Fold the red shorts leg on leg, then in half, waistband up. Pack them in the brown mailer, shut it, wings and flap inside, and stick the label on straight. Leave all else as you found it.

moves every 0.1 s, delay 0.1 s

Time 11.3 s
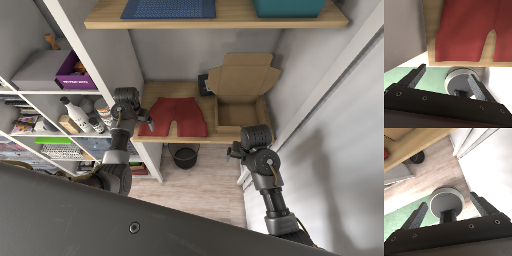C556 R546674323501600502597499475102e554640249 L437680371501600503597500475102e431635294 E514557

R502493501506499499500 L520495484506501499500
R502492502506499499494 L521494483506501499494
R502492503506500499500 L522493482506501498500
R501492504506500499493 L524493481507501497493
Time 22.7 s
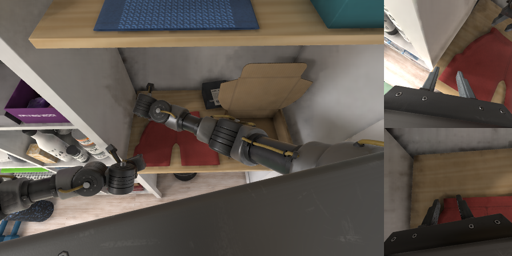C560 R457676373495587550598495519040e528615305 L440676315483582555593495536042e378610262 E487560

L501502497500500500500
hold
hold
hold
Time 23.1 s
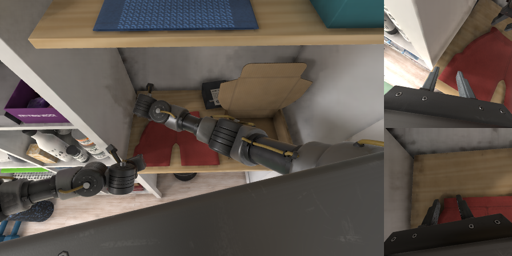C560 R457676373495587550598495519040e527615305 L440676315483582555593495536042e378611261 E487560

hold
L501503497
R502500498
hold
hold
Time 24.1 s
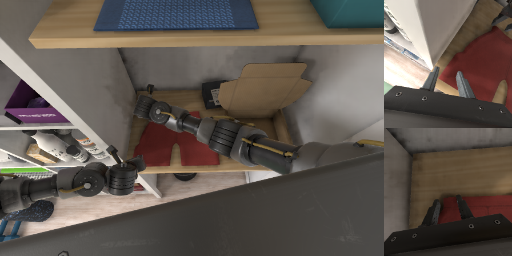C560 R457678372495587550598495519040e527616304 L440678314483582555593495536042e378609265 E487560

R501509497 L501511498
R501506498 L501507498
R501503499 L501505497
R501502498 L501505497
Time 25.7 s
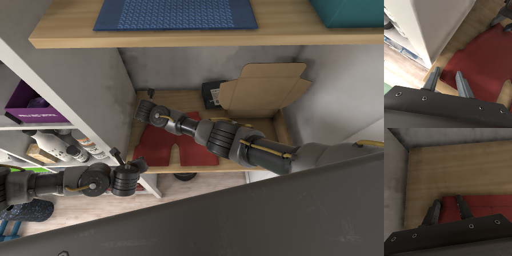C560 R457682372495586550598495519040e526616304 L441682315483582555593495536040e379608269 E487560

hold
R502503499500500500494 L499505498500500500496
L500505498
R503503499500500500490 L501504498500500500492
R503503499 L502504499
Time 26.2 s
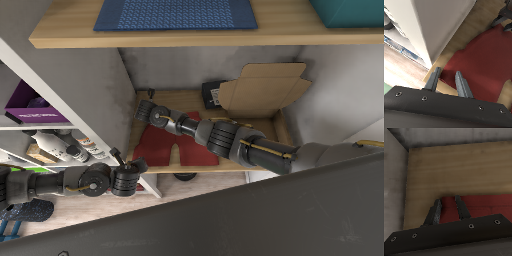C560 R457682372495586551598494519030e526616304 L441682315483581555593495536032e380608269 E487560

R503503500499500500493 L502504500500500500493
R504503500 L502505499
R503503500500500500497 L501505499500500500497
R504503500 L502505499
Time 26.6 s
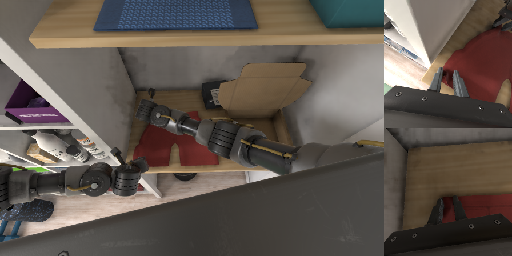C560 R458682372495586550598494519021e527616304 L442682315483581556593495536022e380608269 E487560

R504503500500500500494 L502504499499500500494
R504503500 L502505499
R504503500499500500496 L501505498500500500497
R504503500 L501505499
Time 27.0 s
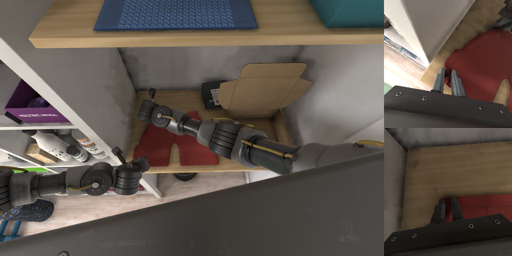C560 R458682373495586550598494519012e528616304 L442682316484582555593494536013e381609268 E487560

R504503500500501500494 L502505499500500500493
R505503500500501500494 L502505499499500500493
R504504500500500500500 L502505498
R505504500 L501505498
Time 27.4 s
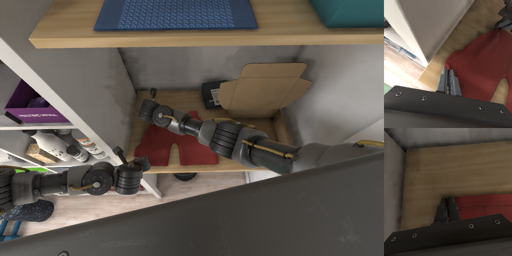C560 R459682373495586550598495519006e528617304 L443681316483582555593494536004e381610268 E487560

L502504499
R505503500500500499490 L503504499
R505504500
L501505498
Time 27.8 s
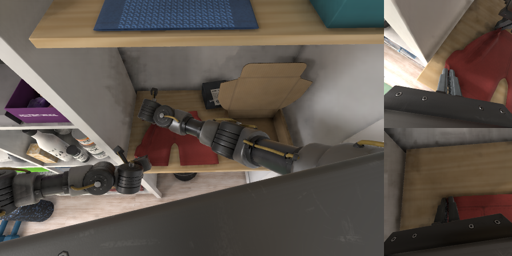C560 R460681373495586550598495519005e529617304 L444681316483582555593495536004e382611267 E487560

R504504500 L501505498500501500500
hold
hold
hold
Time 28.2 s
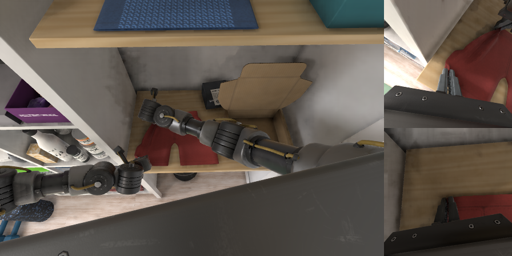C560 R460682373495586551598495519005e530617304 L444681316483582555593495536004e382610268 E487560

L501504498
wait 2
R504501500 L501500498
R504499500 L502496498
R504497500 L502493499
R503494500 L503491498
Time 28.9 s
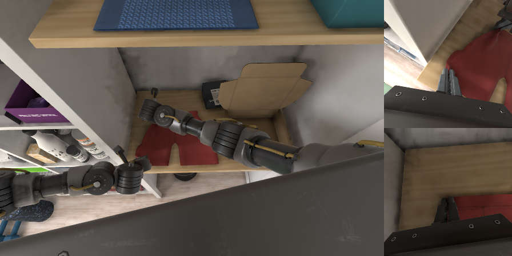C560 R460681372495586550598495519005e530617304 L444680316484582555593495536003e382611266 E487560

R503493499500500501500 L504489497500501501500
R503493498 L505489498
R505493499500501500500 L506489498501502501500
R505492500 L507489499
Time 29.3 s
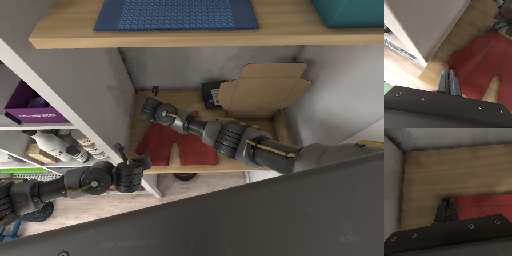C560 R461679373494586550598495519005e532618304 L446675316484582555594496535003e383615260 E487560

R506492500 L509489499500502501500
R506492499500501500500 L511489498500503501500
R507492499 L513488498500503501495
R508493499500501501500 L515487499500504501500
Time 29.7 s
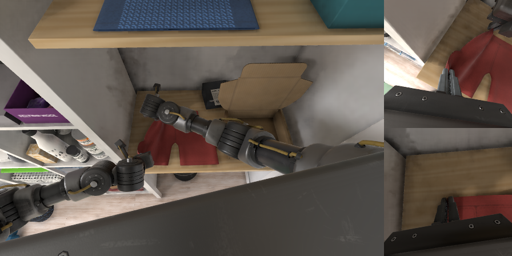C560 R464676373495587550598495518005e535619304 L449670316485582555595497531003e385619257 E487560

R510493499 L516489498500504501500
R511493499500501501500 L518489499500504501500
R511493499 L520489499500505502500
R512493499500502500500 L521490499500505502500
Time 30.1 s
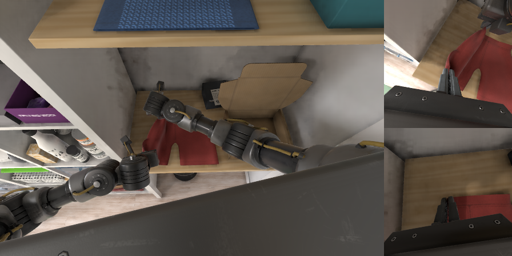C560 R467672373494587549599497517005e539621304 L455664316487582556597498526002e391624255 E487560

R513494500 L522490499500506502500
R513495500500502501500 L524492499500506502500
R514496499500502501500 L525493499500507502500
R515496499500502501500 L526494499499507502500
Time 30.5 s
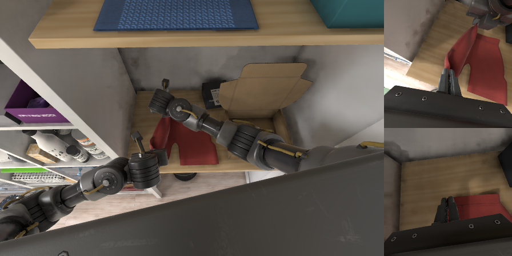C560 R472670373495587549599498514005e543622304 L465659316489582556598501518002e399627258 E487560

R515496500500502501500 L527495498499507502500
R515497499500502501500 L527496498500507502500
R515498499501502501500 L527498499500507503500
R515499499501502501500 L528499500499507502500
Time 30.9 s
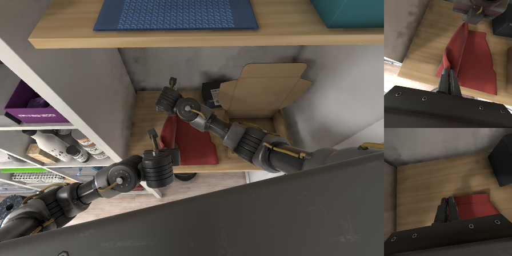C560 R479668373495587549599500511005e548625302 L476656316492582557600504507002e409629261 E487560

R516500500500502501500 L529500499499508502500
R516500499 L528502498499508502500
R515501499500502500500 L527503499499507502500
R515501500500502501500 L526504499499507502500
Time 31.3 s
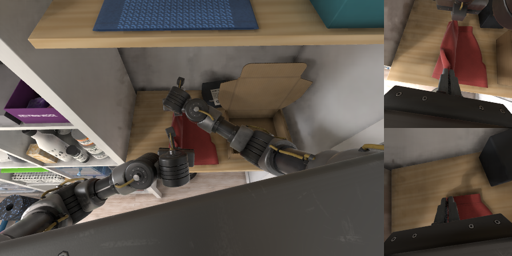C560 R486668373495587549600501509005e555627300 L489656317496583556600508495002e421630265 E487560

R514502499500502501500 L526506499500507502500
R513503499500502501500 L524507499500507502500
R513504500 L524507498499506502500
R513504499500502501500 L522508498499506501500
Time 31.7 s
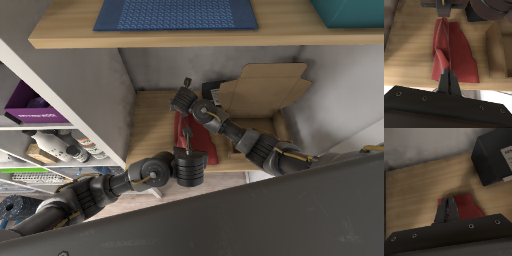C560 R491668373495587549600503506005e558628298 L498658317498583556598511486002e426630267 E487560

R512504499 L521510498499506501500
R510505499 L519510499500505501500
R509506499500501500500 L517511499500505501500
R509506499 L515511499500505501500
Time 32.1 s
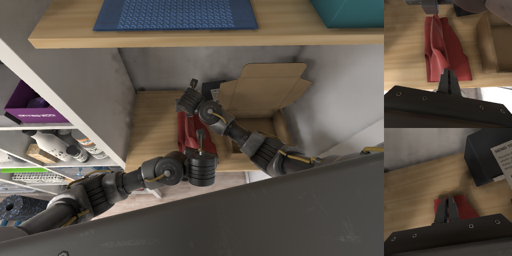C560 R497671373495587549600504505005e562630295 L508662317501583555597514478002e434628271 E487560

R508505499500501501500 L513511499499504501500
R506505499 L512511499499503501500
R505506499501501500500 L511511498500503501500
R505506499501501500500 L509511498500503501500
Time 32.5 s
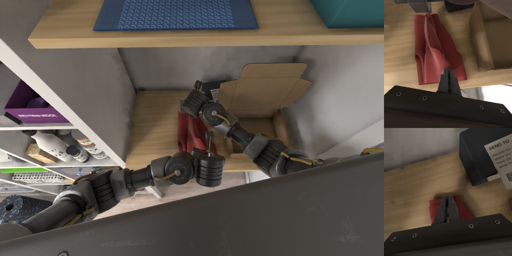C560 R500673373494587549600505503005e563631294 L514666317503584554595515473002e437627272 E487560

R505506500500501500500 L508511499
R505506499 L507511499500502500500
R503505499 L506510499500502500500
R502505499 L504509498
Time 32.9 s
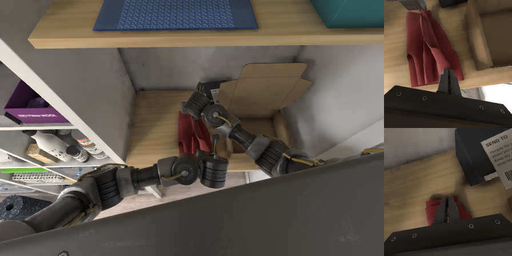C560 R502675373495587549600505502005e565631293 L517671317503584554594516470002e439626274 E487560

R501503499 L502506498
hold
hold
hold
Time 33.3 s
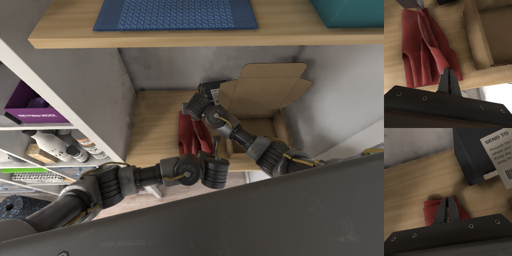C560 R502677373495587549600505502005e565631293 L518673317504584554594516469002e440625275 E487560

hold
hold
R499500499
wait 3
R501501499 L501503498
R502502499500501499500 L502506498500499500500
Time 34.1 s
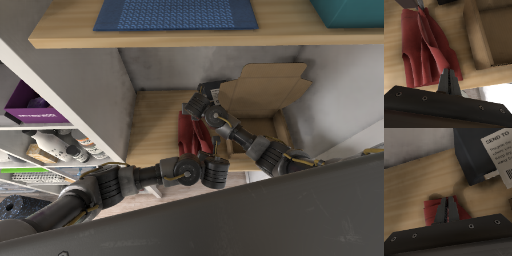C560 R502677373495587549600505502005e565631293 L518674317504584554594516469002e440625275 E487560

R502504500 L503507498500498499500
R502504501501500498500 L503508498501497498500
R503504500501500498500 L502509498501497499500
R503504500500500498500 L502508498500497499500
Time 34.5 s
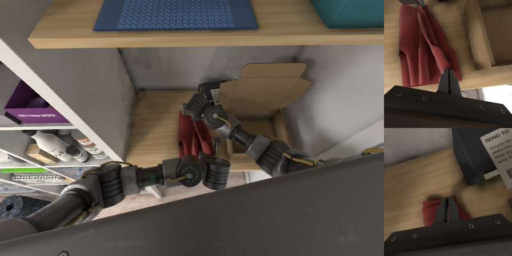C560 R503678374497587549600503502005e565631294 L519676317503584555595515472002e441625276 E487560

R502505500500500498500 L502507497500498499500
R502504500500501498519 L502506496501498499522
R502502500 L502504498
R502501499 L503502499
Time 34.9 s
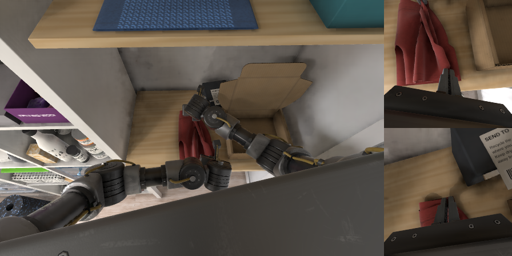C560 R504679374499587549600500501005e566630295 L520679316502583556596514475002e443624277 E487560

R504501499 L504501498
R505501499 L504500498
R505500499 L504500499
R504500499 L504500499
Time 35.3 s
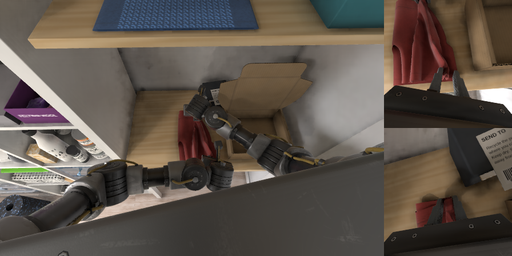C560 R505680374500587549600500501024e566630294 L522679316502583556596514476024e445624276 E487560

L502501499
R501500499
hold
hold
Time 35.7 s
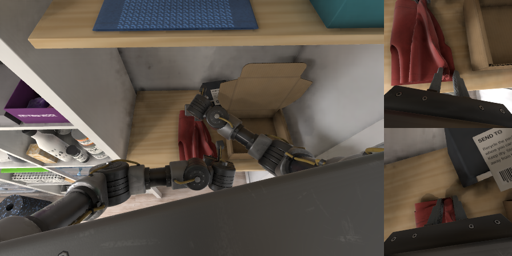C560 R507680374499587549600500501024e567631294 L523680316502583556596514476024e446624276 E487560

hold
hold
hold
L499500499
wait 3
R503500499501500498500 L503500498
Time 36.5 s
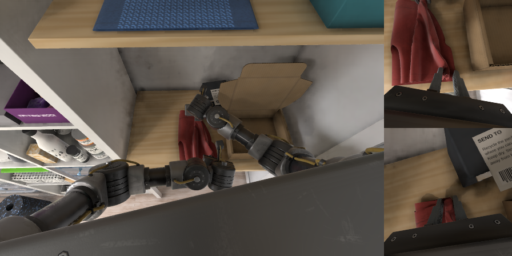C560 R507680374500587549600500501024e567631294 L523679316502583556596514476024e445624277 E487560

R506500499501500497500 L505500498
R507499500500500496500 L507500498
R506499499500500496500 L507500498
R506499499500500496500 L506500498
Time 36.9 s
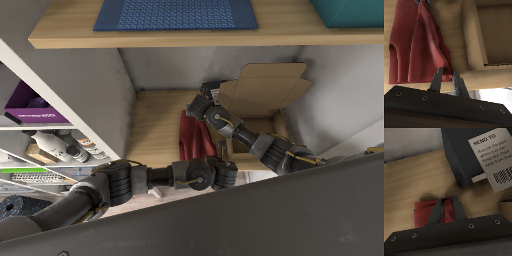C560 R509680374503587549600496501024e568630295 L525679316502583556596514476024e447623276 E487560

R507499500500500495500 L505501498
R507499500501500495500 L506500498
R506499500501500496500 L506499498
R503497499 L503493497
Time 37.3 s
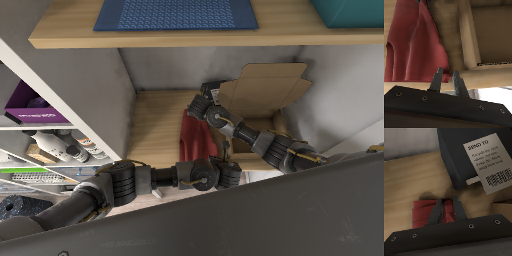C560 R512679374509586550599489501024e570628298 L528679315502583556596514476024e450623276 E487560

R501494498 L501487495
R499492498 L499483494
R499491498 L498483494
R498489498 L496484494499500499500
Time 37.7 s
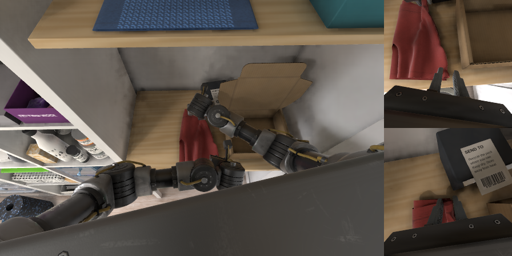C560 R512677374510586550599488501024e571628298 L528673314502583556596514476024e450624276 E487560

R498489497 L495486493499500498500
R498489497 L490486492499500498500
R497489497 L484487491498500498500
R496489496499499500500 L477488490498499497500
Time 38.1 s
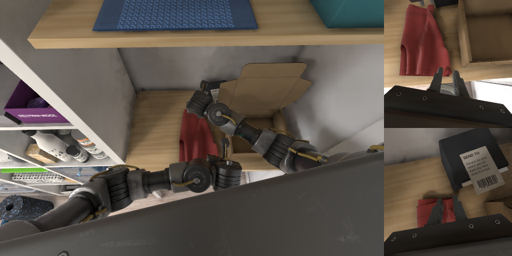C560 R512672373510586550599488501024e570628298 L525666311505584554596511475024e447626273 E487560

R496489496498498501500 L472489491498499497500
R496489495497498501500 L468490491498500497500e472514475
R495489495497497501500 L466491492498500496500e472515471
R494489494497497502500 L465493493498499496500e474514469
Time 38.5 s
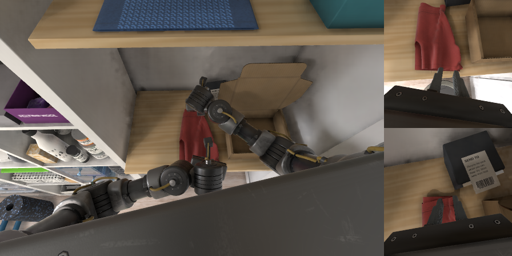C560 R510667372507588547599490504024e568629296 L513661308509586550597505475024e436631265 E487560

R494489494497497502500 L466495494498499497500e478513466
R493490494497497501500 L468496496498500499500
R493490494497498501500 L470497498498500500500
R492490494497498502500 L473498498
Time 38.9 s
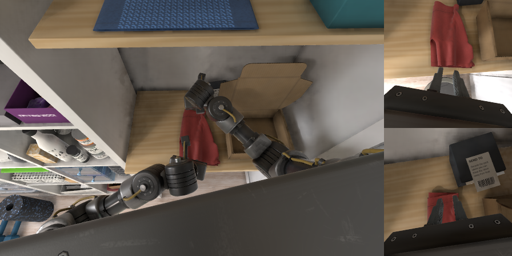C560 R507662370502590543599493510024e563631293 L498658306512587547597500475024e426636252 E487560

R492491493497497502500 L473498498498500501500
R491492493497497501500 L473498498498500501500
R491492493497498501500 L473499497498499501500
R492492493497498501500 L475499498499499501500
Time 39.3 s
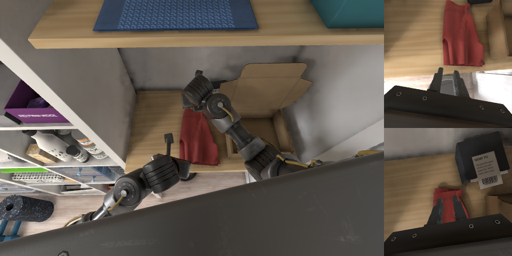C560 R504658368499592538599496514024e557632290 L486657306512589544597500475024e423639239 E487560

R491493493497498502500 L476499498499500501500
R492495493498498501500 L478500498499500501500
R492495494498498501500 L480501498498499501500
R493495495 L483501498
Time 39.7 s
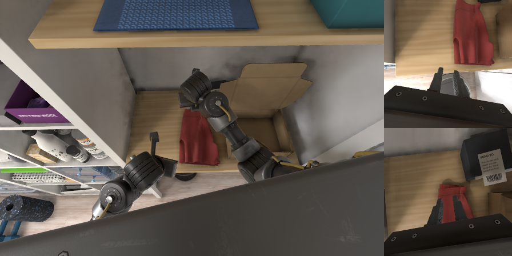C560 R500656365495594535598498517024e551633289 L476657306511590542597500475024e424641229 E487560

R494496495499499501500 L486500498
L491501498500500500500
R499500498
hold
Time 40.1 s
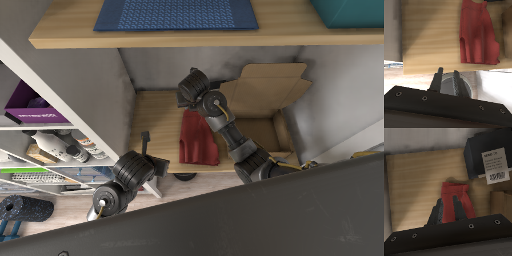C560 R498654364494594533598500518024e548632288 L471657306511591541597499476024e425641223 E487560

L501500499500500501500
L501501499
R500501498500500500507 L501501499
R501503493501501500500 L497501500500501500500
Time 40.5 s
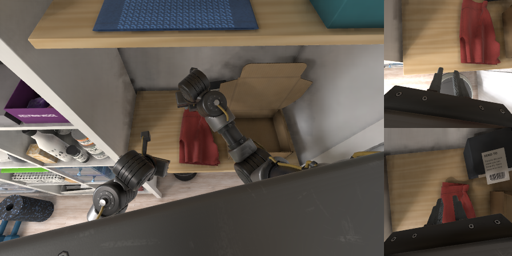C560 R498654364494594533598500518024e548632288 L471657306510591541597500476024e425641223 E487560

R503505487501503500515 L494501501500503500500
R506508483502505500500 L491502501501505500500
R506510481502506500511 L489502502501505500503
R506512480503506500500 L487502503500506500500
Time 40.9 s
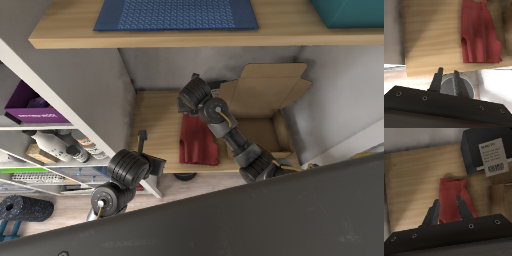C560 R500657359496594535599500513046e552634286 L467657307513591540595500470024e429642220 E487560

R506513480503507500511e515502498 L486502503500506501504
R506516480503508500500 L485503503501506501500
R505516481503508500507 L484502504501507500500
R505517482502506501500 L484503504500507500500
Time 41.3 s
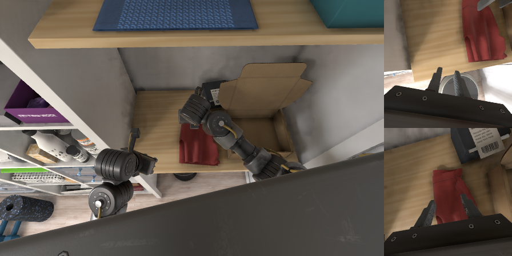C560 R502663351500592540600499502067e563635284 L461658309517591539592500461028e440642215 E487560

R505517483502505501500 L486503503500506501500
R503511489 L491502502500504501500e507500517
R500504496 L496501500e492502515
R498501498 L498501499500500500503e485503514
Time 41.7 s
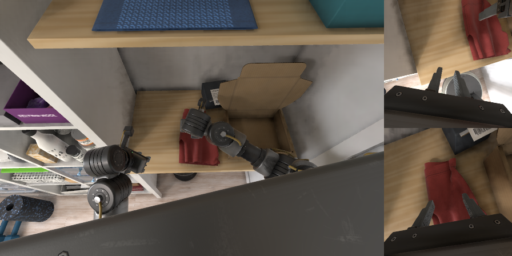C560 R504668346501591542600500496068e571635285 L456658311520591537589500454028e451640216 E487560

R500507494 L493501500500502500500e491502516
R502514489 L489501502500505500500
R504519487 L488502503500506501500
R504519488 L489502503500505501500
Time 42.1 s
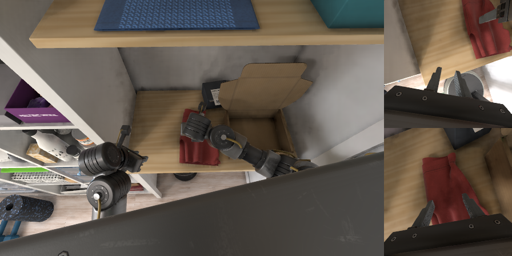C560 R505672343502591542600500496068e573635284 L453658311522591536587499450031e448641218 E487560

R502517490 L489502503500505500500
R500515492 L489502502500504500500e504499521
R499510495 L493502500500503500500e497500517
L497501499
